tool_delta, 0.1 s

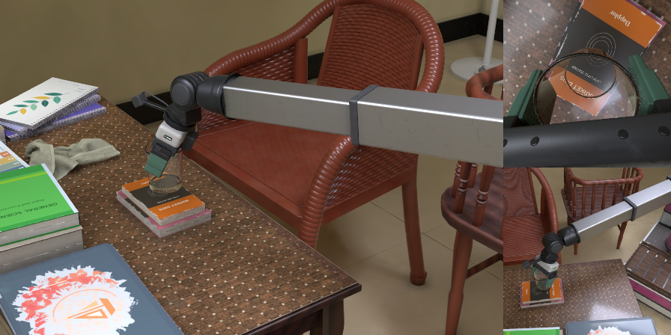R -191 824 1593, -39 91 11, 27 0 96, 79. Camera 952, 0 47 88, 100 0 0

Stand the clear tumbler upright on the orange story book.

R502506519500500500490
